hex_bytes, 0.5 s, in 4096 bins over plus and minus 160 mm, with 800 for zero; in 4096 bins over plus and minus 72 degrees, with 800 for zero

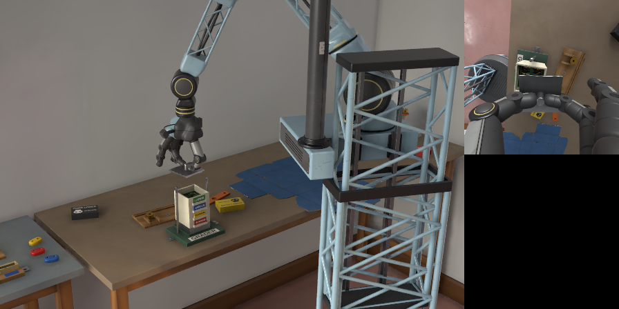R -149 862 2005, -2 100 0, -71 -1 71, 10, tips 0 -20 157, 30 95 176, 0 14 160, -30 94 177. Base. Camera 1078, 0 38 93, 100 0 0

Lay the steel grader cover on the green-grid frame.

8346B59BF8067FE8B2FFF800800800800800800800800800800800800800800800
